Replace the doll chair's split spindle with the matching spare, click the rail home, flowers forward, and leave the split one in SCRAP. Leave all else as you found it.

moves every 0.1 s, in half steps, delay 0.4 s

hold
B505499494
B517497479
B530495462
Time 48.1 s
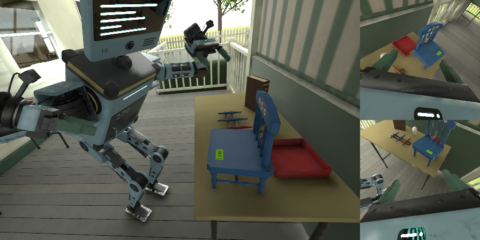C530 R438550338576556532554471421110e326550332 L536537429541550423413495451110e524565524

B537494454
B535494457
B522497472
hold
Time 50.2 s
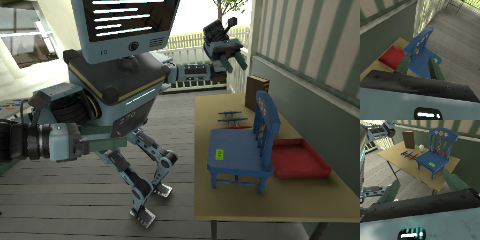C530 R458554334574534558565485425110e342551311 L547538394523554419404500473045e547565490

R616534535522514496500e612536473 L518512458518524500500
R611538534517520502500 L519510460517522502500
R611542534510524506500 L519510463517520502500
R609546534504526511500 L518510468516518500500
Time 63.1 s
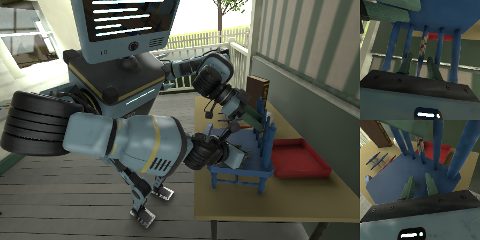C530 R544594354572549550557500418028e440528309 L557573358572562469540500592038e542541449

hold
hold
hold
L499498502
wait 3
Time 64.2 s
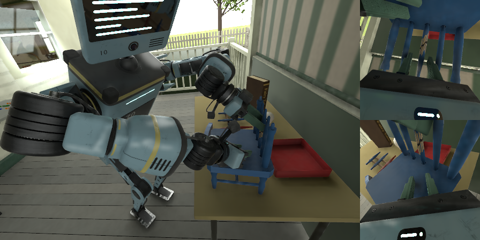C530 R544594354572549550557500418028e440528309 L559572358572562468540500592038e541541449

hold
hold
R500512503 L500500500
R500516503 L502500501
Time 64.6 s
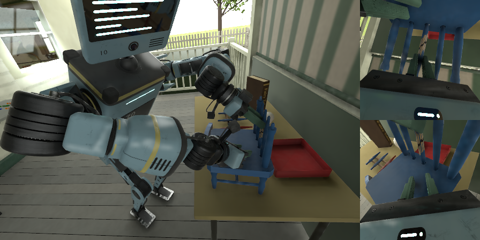C530 R544594354572549550557500418028e440528309 L558573358572562469540500592012e542541449

R502524504
R502532504 L503500503
R502540504 L503498503
R500546506 L503494503
R499548504 L503486500
L503478500501500498500
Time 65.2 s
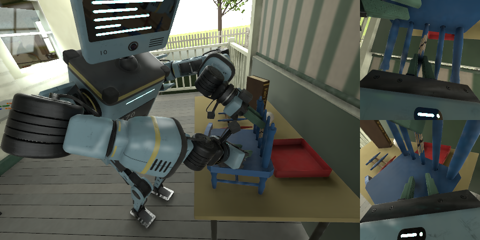C530 R544594354572548550557500418028e440529309 L558573358572562468540501592012e542541449

R498548506 L503474500
L503472500
L503474500
L504486498
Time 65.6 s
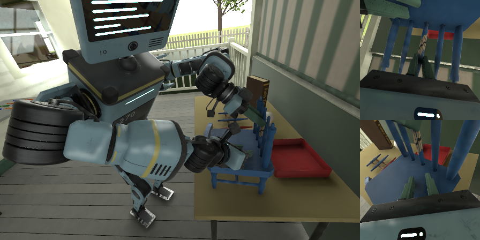C530 R545594354573546550557500418028e440532308 L558571359572562468540500592012e542540449

L505494497
hold
L504504498
hold
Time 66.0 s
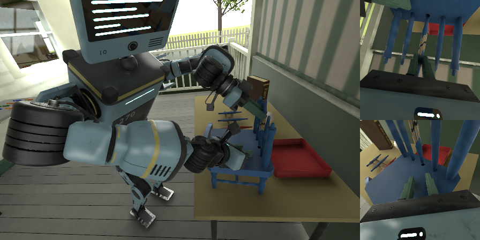C530 R545594354573545550557500418028e440532308 L558565359572562468540500592012e541537450

hold
hold
hold
L507504498
L508506497
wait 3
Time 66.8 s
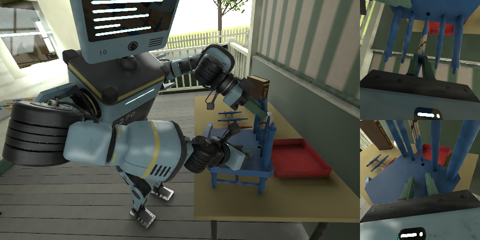C530 R545594354573545550557500418028e440532308 L558564359572562468540500592012e541537449

L496498502
R498546506 L486494507
R498540506 L474484514498498506500
R499534504 L469478521494494510500
R499526502 L476470524486492522500
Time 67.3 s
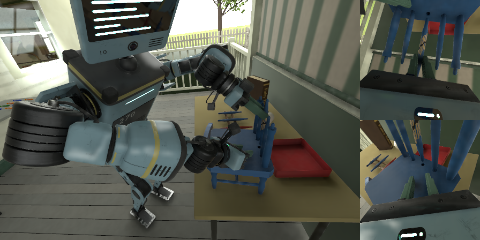C530 R545594354573545550557500418028e440532308 L559565359572562468540500592012e541537449

R500516500 L490468526477490536500
R501512498495500506500 L506464527469486547500
R501508498 L517464526464484553500
L523462525463480558500
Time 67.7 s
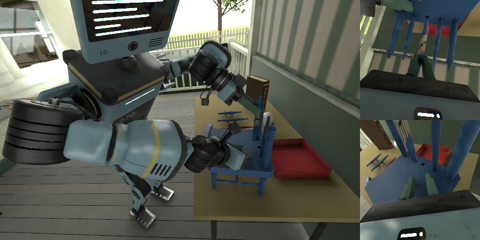C530 R545594354573546550557500418028e440531308 L554562361571563468539502592012e541535451

L523464525464478559500
L523468525466478558500
L526474525468476555500
L529478525471472554500
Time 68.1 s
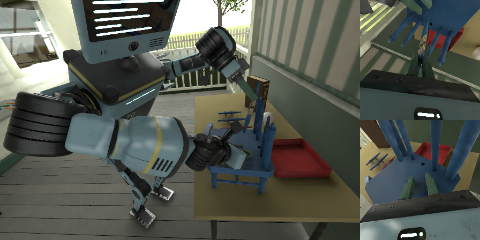C530 R545594354572548550557500418028e441529310 L552554367554574461527529592012e545537460

L531482525474468557500
L534492522478466555500
L537500522480464554500
L543514521482460551500
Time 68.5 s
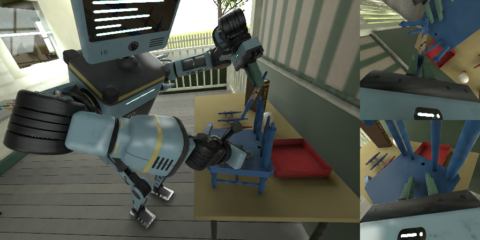C530 R545594354572549550557500418028e441528310 L558546373526579445489559580012e547542470

L547528520485456551500
L552548514488452548500
L555566511492448546500
L557586508496446541500
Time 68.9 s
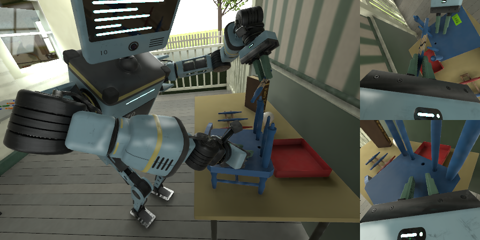C530 R545594354572549550557500418028e441528310 L564543378510576436451560563012e548547476

L554598502498446536500
L551610497502448528500
L548614494505450525500
L545620491506452521500
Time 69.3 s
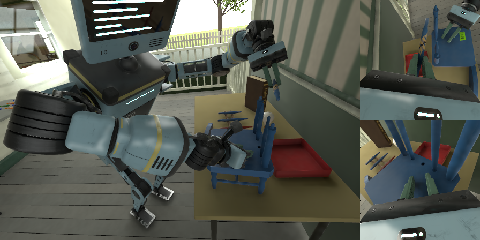C530 R545594354572549550557500418028e441528310 L576552382505571430411536529012e549555481

L540620490505454518500
L535618488507456517500
L533618486507460514500
L526612488506468508500e492530472
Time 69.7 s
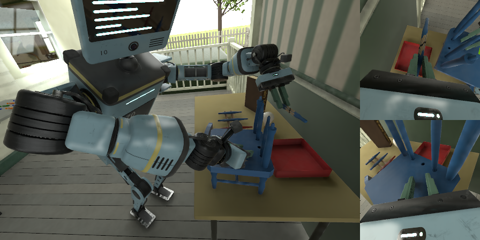C530 R545594354572549550557500418028e441528310 L587575381515574434401514493012e548564482

L519604493505476507500
L511586496502486504500
L504572498502494501500
L501552498
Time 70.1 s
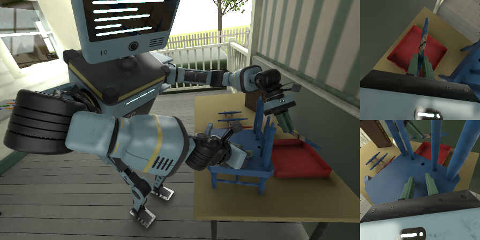C530 R545594354572549550557500418028e441528310 L595600379525579444408502462012e546573477

L500536500
L500522500
L500512500
L500508500
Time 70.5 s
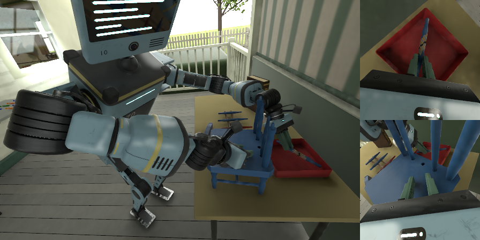C530 R545594354572549550557500418028e441528310 L598620378529581449413500451012e544579473

hold
hold
L500506500502500501518
hold
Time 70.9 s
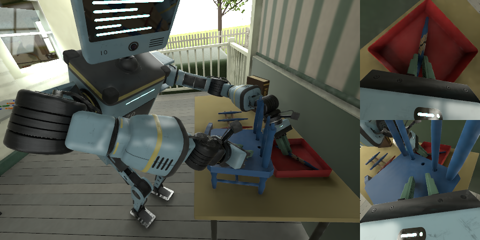C530 R545594354572549550557500418028e441528310 L598625378530580448413500451012e544582473

hold
hold
L498500499
L498488499
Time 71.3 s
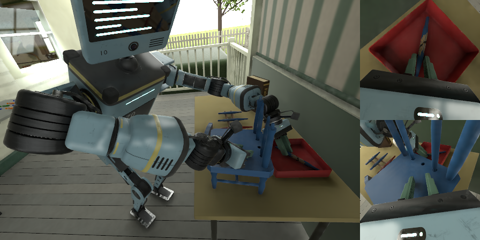C530 R545594354572549550557500418028e441528310 L598625378530580448413500450019e544582473

L500466500502502501500
L500442503503504500500
L495438512507510495500
L490444526512522489500
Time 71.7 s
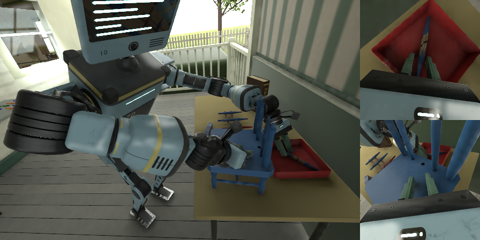C530 R545594354572549550557500418028e441528310 L598625378529581449413500451030e544582473

L483460541519536485500
L478478555527548481500
L473490564530556481500
L472494568530560484500
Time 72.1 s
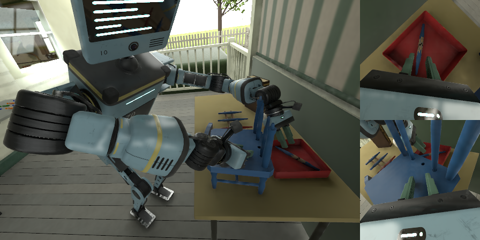C530 R545594354572549550557500418028e441528310 L597613380528582450410504456030e545577474

L471496570530562487500
L469496572530564489500
L470498574528566495500
L468500579525566498500
